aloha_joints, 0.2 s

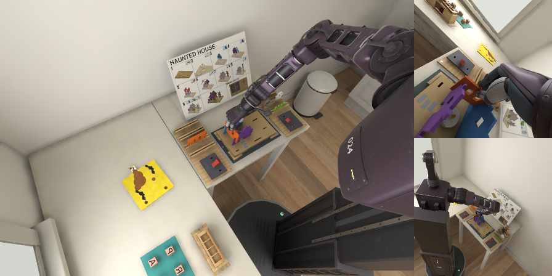R joints 29 63 -89 77 14 14 34, 356 -306 111, 11 4 -99, 68 73 10, 0, tips 13 33 104, 20 44 106, 5 44 104, -8 34 50, -18 33 45. Torso joints 926. Base. Camera 353 242 921, 10 -50 -86, -97 -25 3
[0.502, 1.097, -1.551, 1.339, 0.249, 0.251, 0.599, 0.00, 0.013, 0.033, 0.104, 0.020, 0.044, 0.106, 0.005, 0.044, 0.104, -0.008, 0.034, 0.050, -0.018, 0.033, 0.045, 0.926, 0.000, 0.000, 0.000]

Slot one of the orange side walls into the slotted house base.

[0.465, 1.091, -1.508, 1.339, 0.262, 0.234, 0.565, 0.00, 0.019, 0.068, 0.081, 0.014, 0.023, 0.095, 0.003, 0.027, 0.094, -0.008, 0.034, 0.049, -0.018, 0.034, 0.044, 0.926, 0.000, 0.000, 0.000]
